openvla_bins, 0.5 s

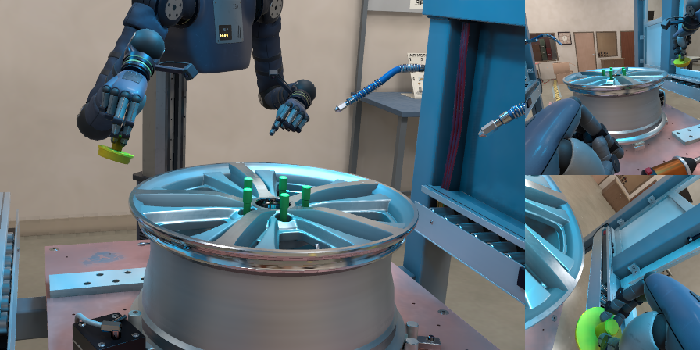R -271 -71 1328, -28 96 0, 8 2 -100, 11, tips 15 33 124, 24 59 126, 6 60 125, -10 42 56, -22 41 51. L 29 -113 1830, -55 78 -31, -29 17 94, 0, tips 21 -44 80, 17 -47 124, 6 -44 74, -10 -40 66, -22 -39 60. Base. Camera 648, 5 -96 -27

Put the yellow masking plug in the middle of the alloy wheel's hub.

216 131 101 153 107 106 1 128 128 128 128 128 128 128 128 128 128 128 128 128 128 128 128 128 128 128 128 128 0 128 128 128 128 128 128 128 128 128 128 128 128 128 128 128 128 128 128
